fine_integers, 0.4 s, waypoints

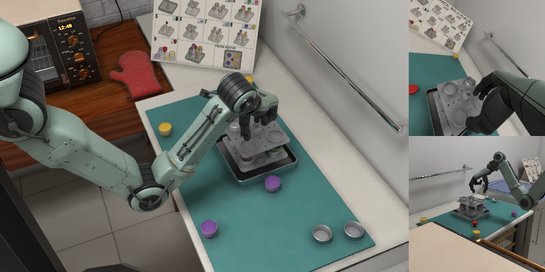R 586 192 990, 0 1 -100, 67 74 0, 55, tips 19 19 148, 31 93 150, 8 93 150, -13 48 80. Camera 385 -657 1866, 5 69 -72, 99 -13 -6
58579,19181,98972,-11285,-29284,-96,5463,1924,1929,14843,3092,9279,14995,782,9324,14971,-1339,4839,7954

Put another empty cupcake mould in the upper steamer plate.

64872,6572,94970,-12410,-28828,30,5438,1915,1946,14844,3113,9260,14994,783,9313,14972,-1334,4830,7978
